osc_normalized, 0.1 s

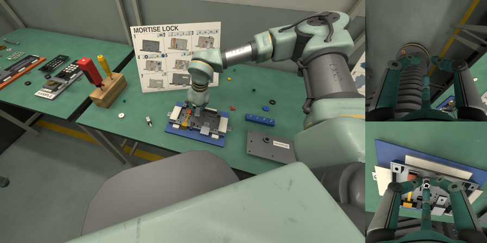R 461 -199 40, 3 -1 -100, -76 -65 -1, 18, tips 0 -17 147, 15 8 147, -14 9 146. L 301 427 169, 0 0 -100, 94 33 0, 41, tips 0 21 147, 18 -11 147, -37 -22 146. Base. Camera 94 -20 541, 54 -17 -82, -29 -96 0

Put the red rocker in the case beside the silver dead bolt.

[0.000, 0.001, 0.037, 0.000, 0.000, 0.000, 0.75, 0.000, 0.000, 0.000, 0.000, 0.000, 0.000, 0.000, 0.000, 0.000, 0.000, 0.000, 0.000, 0.000, 0.000, 0.000, 0.43, 0.000, 0.000, 0.000, 0.000, 0.000, 0.000, 0.000, 0.000, 0.000, 0.000, 0.000, 0.000]
